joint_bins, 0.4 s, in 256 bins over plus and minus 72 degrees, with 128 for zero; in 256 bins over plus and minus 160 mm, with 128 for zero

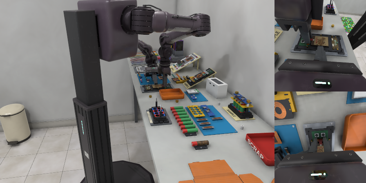R joints 83 19 -109 99 -70 -10 23, 404 -34 878, 0 0 -100, -55 -83 1, 19. L joints 77 33 -121 82 -29 49 -153, 389 32 874, -46 -71 -52, -84 55 0, 0. Torso joints 802. Base. Camera -562 -950 1391, 58 72 -39, 77 -64 -3

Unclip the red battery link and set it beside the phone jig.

128 128 128 129 127 128 129 0 128 128 128 128 128 128 128 0 128 128 128 128
